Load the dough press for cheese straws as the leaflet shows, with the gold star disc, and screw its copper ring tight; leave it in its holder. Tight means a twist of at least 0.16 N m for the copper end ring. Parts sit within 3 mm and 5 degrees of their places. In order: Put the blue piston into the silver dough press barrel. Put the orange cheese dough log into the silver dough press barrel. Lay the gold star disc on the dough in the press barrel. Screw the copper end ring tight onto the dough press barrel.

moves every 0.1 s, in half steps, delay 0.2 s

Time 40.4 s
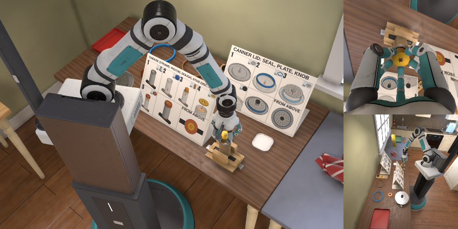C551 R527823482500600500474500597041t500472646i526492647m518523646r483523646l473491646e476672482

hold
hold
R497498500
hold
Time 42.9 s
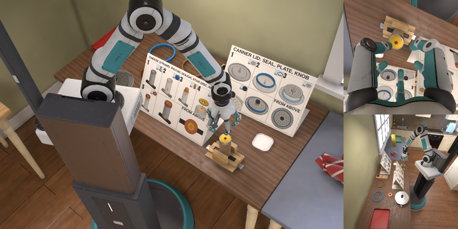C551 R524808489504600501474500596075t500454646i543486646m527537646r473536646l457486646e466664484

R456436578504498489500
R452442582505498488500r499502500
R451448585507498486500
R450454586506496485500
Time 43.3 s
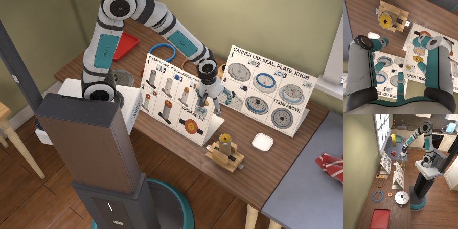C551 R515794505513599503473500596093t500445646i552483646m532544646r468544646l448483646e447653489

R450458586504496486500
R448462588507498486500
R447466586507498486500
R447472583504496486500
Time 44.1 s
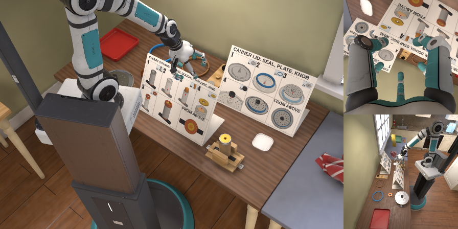C551 R493778542534593510469501595093t500445646i552483646m532544646r468544646l448483646e420647488

R443488584503494487500
R443492584502494490500
R441496586501492492500
R440498587501492492500
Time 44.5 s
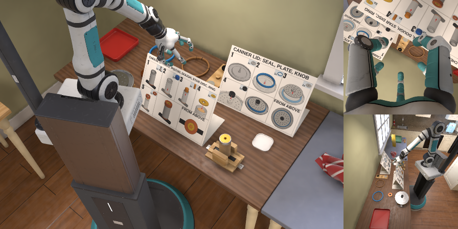C551 R481775561543589513465503594093t500445646i552483646m532544646r468544646l448483646e418647490

R437502587499492493500
R436506585497490497500
R434510584496490498500
R434514584496488498500
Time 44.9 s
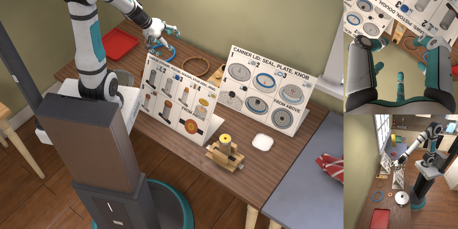C551 R468775580547587515460507591093t500445646i552483646m532544646r468544646l448483646e419648499

R433520582496488498500
R433526579494488500500
R434530576494488500500
R437540571496488498500
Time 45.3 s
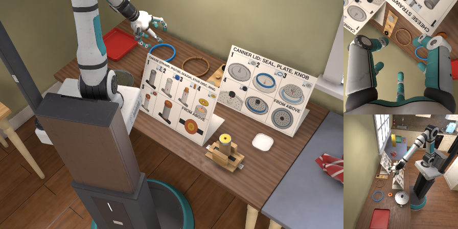C551 R453779598548587515453511588093t500445646i552483646m532544646r468544646l448483646e417652514

R439554564496488498500
R447572552494486500500
R458586538494486500500
R471596524494488500500
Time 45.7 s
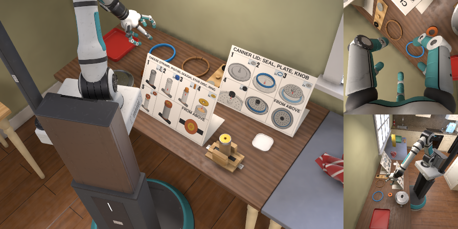C551 R439789614548587515446516583093t500445646i552483646m532544646r468544646l448483646e412661531

R479600515496488501500
R486602509494488508500
R491600505490486516500
R497588503488488523500
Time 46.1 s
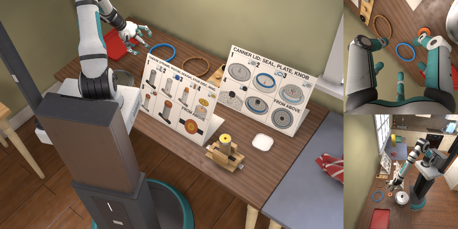C551 R433810620546587514439520576093t500445646i552483646m532544646r468544646l448483646e409674546

R501576502489490530500
R503566500489492533500
R503560500489494533500
R503562500489492533500
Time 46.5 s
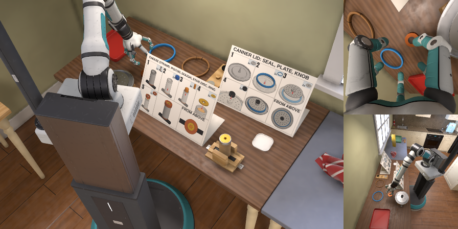C551 R432830621529595509430515569093t500445646i552483646m532544646r468544646l448483646e412685555

R503566500490492532500
R503564497492492525500
R503556497494494518500
R500532497498496510500
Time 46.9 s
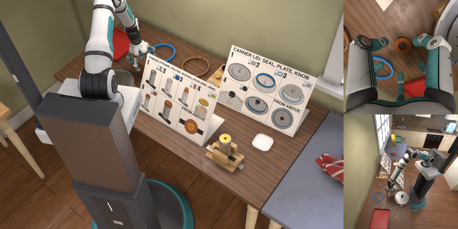C551 R431844621506600502424504565093t500445646i552483646m532544646r468544646l448483646e421696561

hold
hold
R502498496
hold
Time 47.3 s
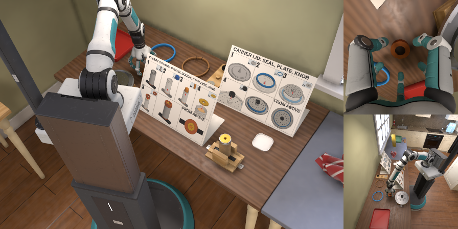C551 R431850621500600500422500563093t500445646i552483646m532544646r468544646l448483646e424703564

hold
R503498497
R505498496
R503498495
R502498496
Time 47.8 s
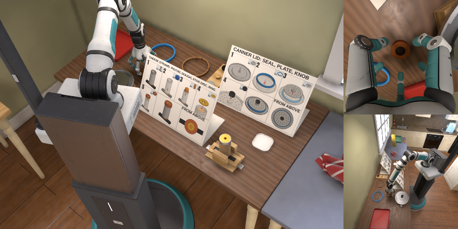C551 R431850621500600500422500563093t500445646i552483646m532544646r468544646l448483646e424703564

hold
hold
R502516499t500503500i497501500m498498500r502498500l503501500
R502534499t500506500i494502500m496495500r504495500l506502500
R502542499t500509500i491503500m494492500r506492500l509503500
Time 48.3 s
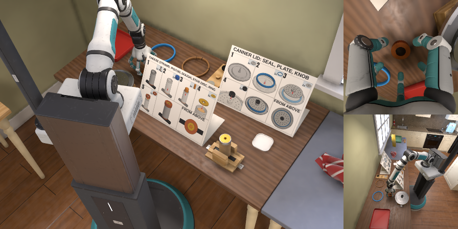C551 R431850620500600500422500563093t500445646i552483646m532544646r468544646l448483646e424703564

R502540499t500511500i490504500m494491500r506491500l510503500
R500534497t500511500i489504500m493491500r507491500l511504500
R502526496t500511500i489504500m493491500r507490500l511504500
R500514497t500511500i489503500m493491500r507491500l511504500
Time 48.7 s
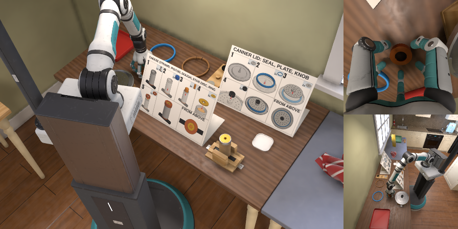C551 R432859621500600500422500563076t500454646i544486646m527537646r473537647l456486647e424710566

Rt500503499i496501499m498496499r502496499l504501499
Rt500506498i492502497m495493497r505493497l508503497
Rt500510496i487504494m492489494r508488494l514504494
hold
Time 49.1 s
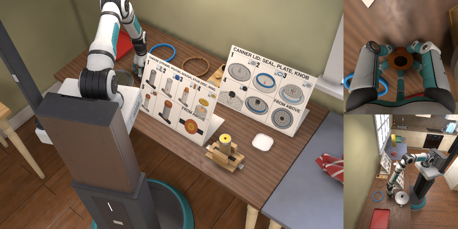C551 R431862620500600500422500563056t500464646i534489646m521529647r479529647l465489647e424713567

R503496497r508489495
R503490497i488504496
R502480499
R502468499m492490496
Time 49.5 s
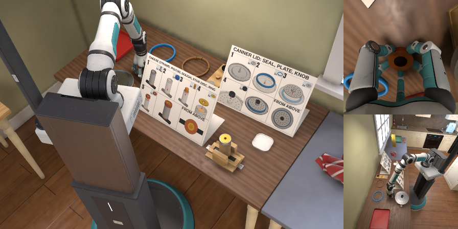C551 R432862620500600500422500563053t500465646i533489645m520528645r480528646l466489646e424713567

R502456499
R500450497
R500450497
R502468499
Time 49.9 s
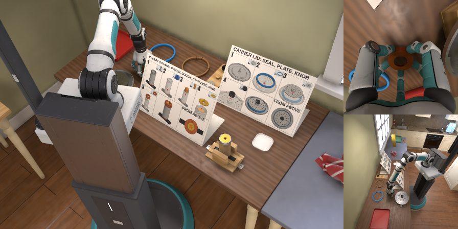C551 R432855620500600500422500563053t500465646i533489646m520528646r480528646l466489646e424708566

R502488499
hold
hold
R500468497503502495500
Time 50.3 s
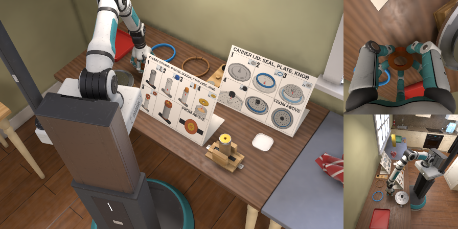C551 R432850620500600500422500563053t500465646i533489646m520528646r480528646l466489646e424702564

R500438497505504488500
R499424496508506478500
R500430494508508472500
R500434494510508468500
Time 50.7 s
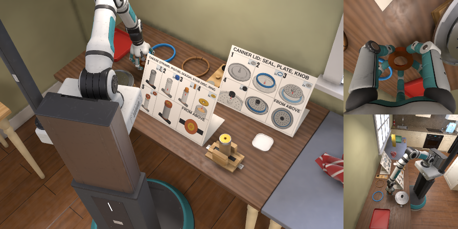C551 R432842620507600503424503565053t500465646i533489646m520528646r480528646l466489646e422697562

R502436493510506468500
R504434492511506467500
R505428491514508467500
R510414487514510473500
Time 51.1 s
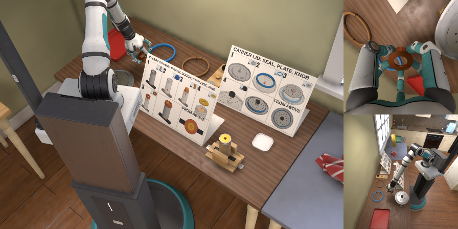C551 R432828620529595509429515569053t500465646i533489646m520528646r480528646l466489646e415686556

R514400483510510481500
R522396476508510491500
R527398470506512498500
R536402462504512502500
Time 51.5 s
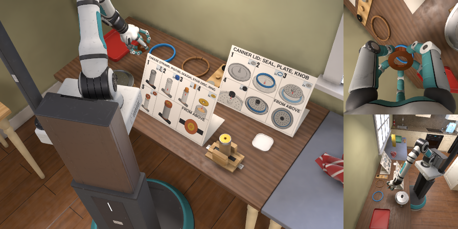C551 R435808617546588515437521575053t500465646i533489646m520528646r480528646l467489646e410674547

R544408453504510502500
R553420442504508502500
R560434434503508500500
R565450428503508500500
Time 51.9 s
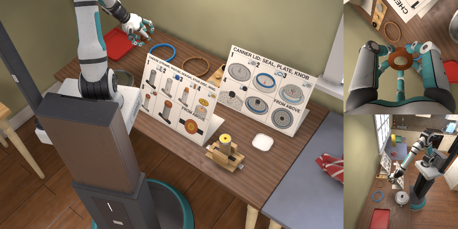C551 R443788608546587515443517580053t500465646i533489646m520528646r480528646l467489646e413661531

R568464422503506500500
R571474417501504502500
R571482414
R569488411498502504500
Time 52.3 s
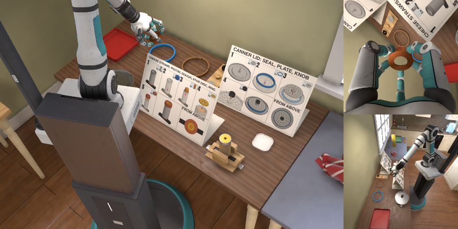C551 R457778593546587515447514583053t500465646i533489646m520528646r480528646l467489646e417652514

R568490409497500505500
R566492411495498507500
R563494410495496507500
R562498412494496508500t500510496r507489496l513505495
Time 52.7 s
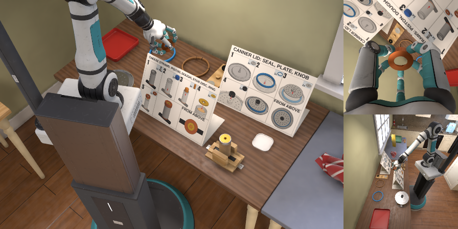C551 R472776574543589514446513583053t500465646i533489646m520528646r480528646l467489646e419648500

R559502411492494509500
R557510413491492511500
R554514415491490511500
R553518417491488511500
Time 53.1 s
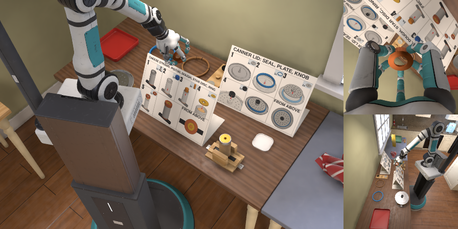C551 R484777555536593512442513580053t500466646i533490646m520528646r479528646l466489646e419647490

R551524415491486511500
R551530415492484512500
R550534416490484513500
R551540415489482512500
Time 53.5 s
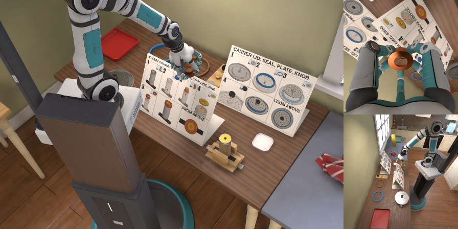C551 R495782537527596509433512574053t500466646i533490646m520528646r479528646l466489646e422647489

R553544417489482512500
R550548416490480513500
R550552416492480512500
R550554416493480511500
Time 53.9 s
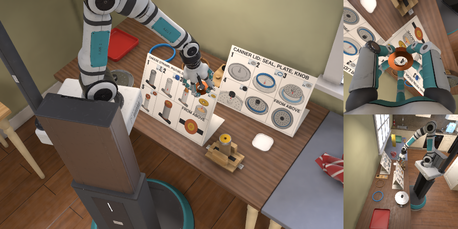C551 R506791519516599505424509564053t500466646i533490646m520528646r479528646l466489646e435649491

R547556419492478509500
R545558420492478509500
R545560423494480508500
R543560427495482507500
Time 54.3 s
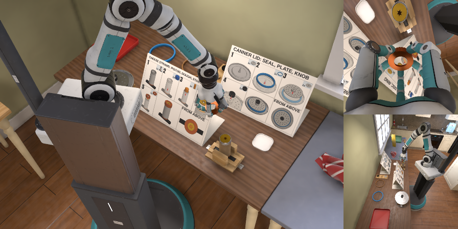C551 R516803501506600503414504551053t500466646i533490646m520528646r479528646l466489646e453656490

R540556433497484505500
R530550446495486504500
R520542462497490503500
R510522481
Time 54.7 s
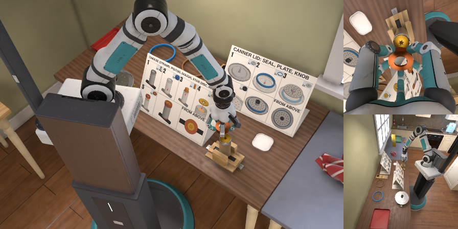C551 R525816485500600501408500540053t500466646i533490646m520528646r479528646l466489646e469666484

R500506494499498498500
hold
hold
hold
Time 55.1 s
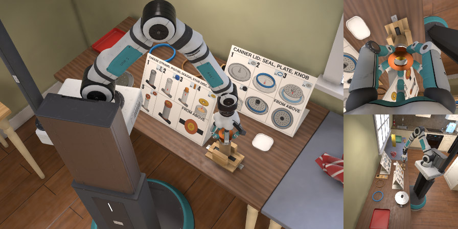C551 R527821482499600500407499536053t500466646i533490646m520528646r479528646l466489646e474671482

hold
R497498503
hold
hold
hold
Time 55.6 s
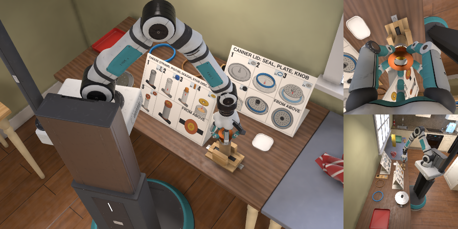C551 R527820482500600500407500536053t500466646i533490646m520528646r479528646l466489646e474671482

R497508500
R497520500
R497526500
R497526500i489502496r508488495
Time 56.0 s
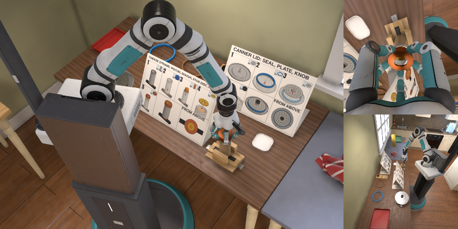C551 R527822482500600500407500536053t500466646i533490646m520528646r479528646l466489646e475671482

R497522500
R497516500
R497508500
hold
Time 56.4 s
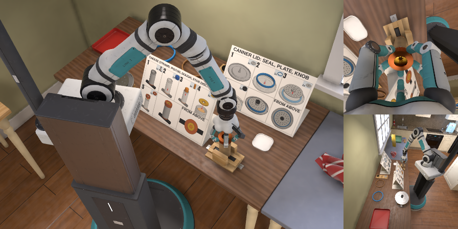C551 R527827482500600500407500536053t500466646i533489646m520528646r479528646l466489646e478675482

hold
R498500501500532500500
R498500501500566500500
R497500500500588500500
R497500500500600500500
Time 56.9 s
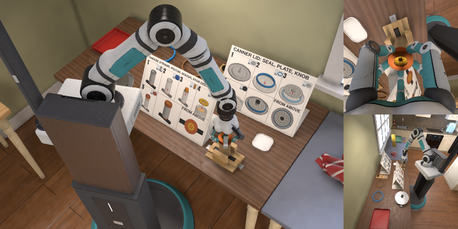C551 R527828482500600500410500544053t500466646i533489646m520528646r480528646l466490646e479676482

R498500501500604500500
R498500501500606500500
R498500501500606500500
R497500500500604500500i489504496l513504495
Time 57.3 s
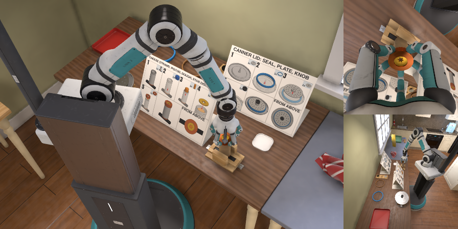C551 R527828482500600500461500592053t500466646i533489646m520528646r480529646l466490646e479676482

R497500500500604500500
R498500501500604500500
R498500501500606500500
R498500501500606500500
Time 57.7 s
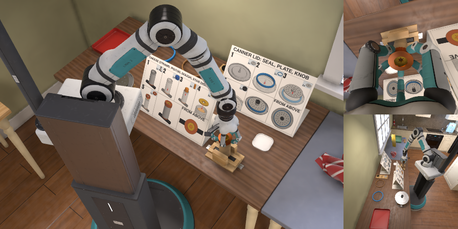C551 R527828482500600500537500593053t500466646i533489646m520528646r480528646l467490646e479676482

R497500500502604499500
R497500500502604499500
R499500498500604500500
R500500500500604500500
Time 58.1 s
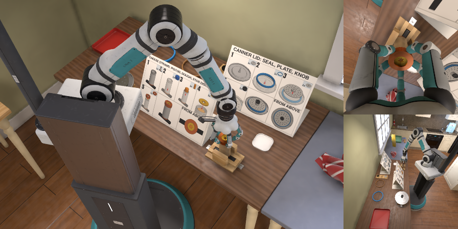C551 R527828482500600500592500540053t500466646i533489646m520528646r480529646l467490646e479676482

R498500501500606500500
R498500501500606500500
R498500501500604500500
R497500500499604498500
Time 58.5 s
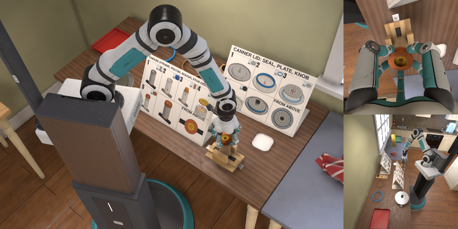C551 R527828482500600500593500464053t500466646i533489646m520528646r480529646l467490646e479676482

R497500500499604498500
R498500501502604499500
R500500500502606499500m491490495r507487494l513503495
R499500498500606500500
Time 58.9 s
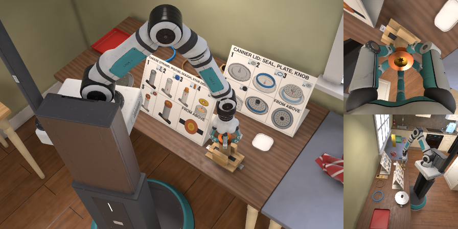C551 R527828482500600499541499409053t500466646i533489646m520528646r480529646l467490646e479676482

R497500500500604500500
R497500500500604500500
R497500500500606500500
R498500501499604498500
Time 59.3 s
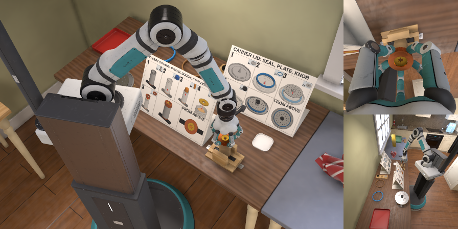C551 R527828482500600500465500406053t500466646i533490646m520528646r479528646l467489646e479676482

R498500501499594498500
R498500501500578500500
R497500500500546500500
R497500500500516500500
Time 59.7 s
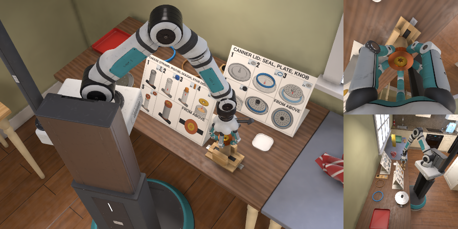C551 R527829482500600500410500456053t500466646i533490646m520528646r479528646l467489646e479676482

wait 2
Rt500505498i495502498m496495498r504494498l507502498
Rt500500501i499500500m500499500r501500500l501500500
Rt500499500i501500500m500501500r500501500l499500500
Rm500501500
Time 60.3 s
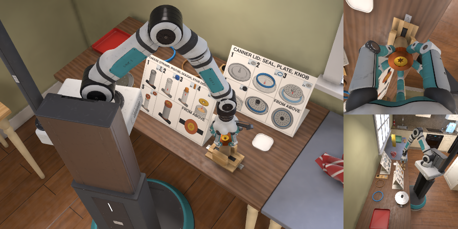C551 R527829482500600500403500475055t500464646i534489646m521529646r479529646l466489646e479676482

Rt500499500i501500500m500501500r499500500l499500500
Rt500499500m501501500r499501500
Rt500496500i503499500m502503500r497503500l497499500
hold
Rt500498500r499502500
Rt500499500i502499500m501501500r499501500l498499500
R498498501500482500500t500499500i502499500m501501500r499501500
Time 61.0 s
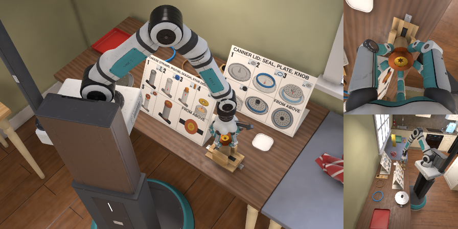C551 R527829482500600500403500475063t500460646i537489646m522532646r476532646l463488646e479676482

R498498501500452500500t500498500m501501500
R497498500500424500500i501499501l499500501
R497498500500404500500r500501501
R499498498500396500500m501500500
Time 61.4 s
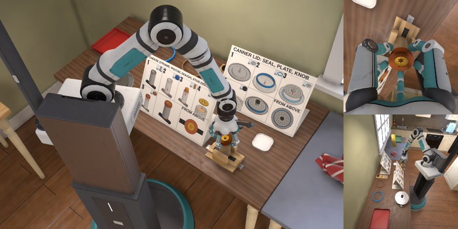C551 R527829482500600500409500460066t500459646i539488646m524533646r475533646l461487646e479676482

R499498498500394500500
R497498500500394500500
R498498501500394500500
R498498501500394500500
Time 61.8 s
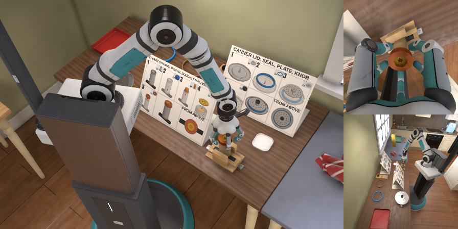C551 R527829482500600500460500408068t500458646i540487647m524533646r475534647l460487647e479676482

R497498500500394500500
R497498500500394500500
R497498500500394500500
R498498501500394500500
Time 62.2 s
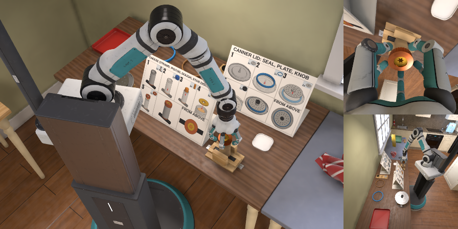C551 R527829482500600500538500407068t500458646i539487647m525533646r475534647l460487647e479676482

R498498501500394500500
R497498500500394500500
R497498500500394500500
R499498498500394500500
